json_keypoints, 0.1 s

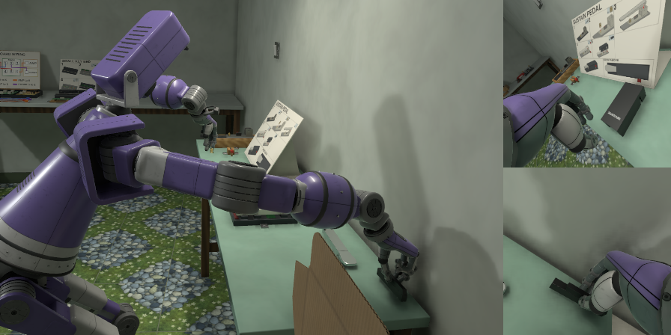R 622 -535 863, 2 -1 -100, 94 -33 2, 6, tips 15 37 124, 24 57 126, 6 58 125, -10 40 62. L 498 304 973, 1 0 -100, -70 -72 -1, 27, tips 15 -26 125, 23 -67 125, 6 -68 125, -10 -40 66. Base. Camera -112 -1142 1415, 46 83 -32, 88 -47 5
{"right": {"points": [620.0, -534.0, 983.3, 609.9, -530.9, 863.0, 634.8, -539.6, 863.6], "thumb": [15.1, 36.6, 124.0], "index": [23.7, 57.4, 125.5], "middle": [5.9, 58.5, 125.1], "ring": [-9.9, 40.3, 61.9]}, "left": {"points": [497.3, 303.8, 1093.2, 481.5, 287.2, 973.1, 514.3, 321.1, 973.3], "thumb": [14.9, -25.5, 124.6], "index": [23.5, -67.5, 125.0], "middle": [6.0, -68.0, 125.2], "ring": [-9.7, -40.0, 65.7]}, "base": [0.0, 0.0, 0.000]}

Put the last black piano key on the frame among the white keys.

{"right": {"points": [620.0, -534.0, 1014.3, 612.9, -532.0, 894.1, 631.8, -538.5, 894.5], "thumb": [16.2, 48.0, 120.8], "index": [22.7, 50.4, 123.4], "middle": [5.5, 54.3, 123.1], "ring": [-9.9, 40.3, 58.9]}, "left": {"points": [497.2, 303.9, 1093.3, 481.4, 287.3, 973.1, 514.3, 321.2, 973.4], "index": [23.9, -67.1, 125.9], "middle": [6.0, -68.3, 125.8], "ring": [-9.8, -40.1, 65.6]}, "base": [0.1, 0.1, 0.000]}
